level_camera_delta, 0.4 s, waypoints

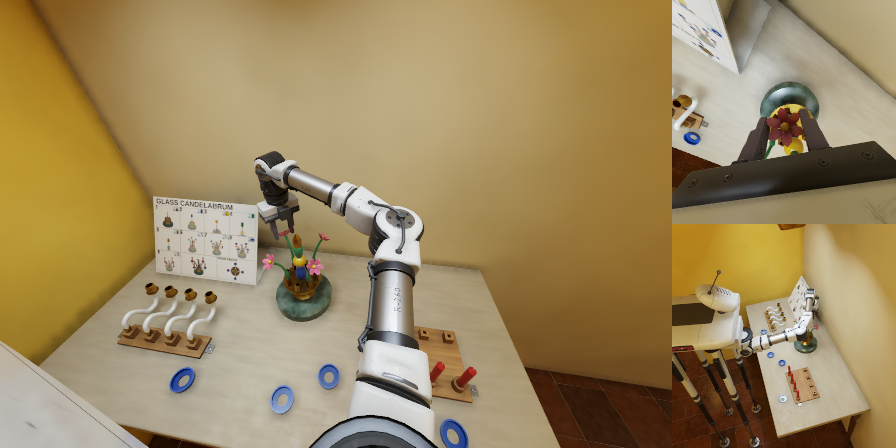R -168 464 551, 1 100 0, 80 -1 60, 42. Base. Camera 1485, 0 62 79, 100 0 0

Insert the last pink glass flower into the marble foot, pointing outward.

R500500500500500500512 B500500500
